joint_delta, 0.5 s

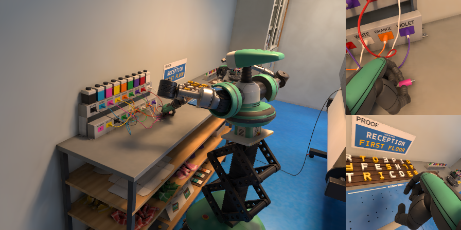R joints -15 93 44 127 66 -74 68, 495 -337 222, 24 11 -97, 90 -41 17, 13, tips 17 27 106, 17 66 108, 7 44 74, -10 40 66, -21 39 60. L joints 113 48 -124 120 38 -61 131, 533 133 -4, 20 -33 -92, -86 -52 0, 1, tips 18 -34 105, 19 -58 107, 6 -43 71, -10 -40 62, -21 -39 57. Torso joints 213. Base. Camera -738 1389 756, 64 -66 -39, -68 -72 9

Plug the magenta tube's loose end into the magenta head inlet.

R500500500500500500500501t500500500i500500500m500500500r500500500l500500500 L500500500499500500500499t501493497i501506497m500500495r500499496l501499497 B500500500
